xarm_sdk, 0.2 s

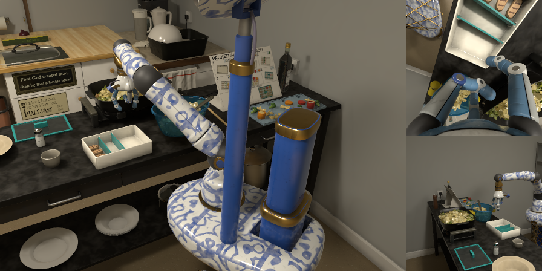R 600 -105 1024, -1 0 -100, 91 -42 -1, 50, tips 0 27 99, 29 17 147, -34 19 150. Base. Camera -441 857 1690, 49 -72 -50, -82 -57 2
arm.set_servo_cartesian([599.7, -105.4, 1023.8, -179.5, 0.2, 65.4])
arm.set_gripper_position(300)
arm.move_thumb(0.0, 27.2, 99.2)
arm.move_index(28.6, 16.6, 147.3)
arm.move_middle(-33.9, 19.4, 150.0)
base.move(0.0, 0.0, 0.0)

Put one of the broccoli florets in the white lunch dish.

arm.set_gripper_position(272)
arm.move_index(27.6, 16.4, 147.0)
arm.move_middle(-27.9, 16.3, 147.0)
base.move(-1.1, -9.7, -1.3)
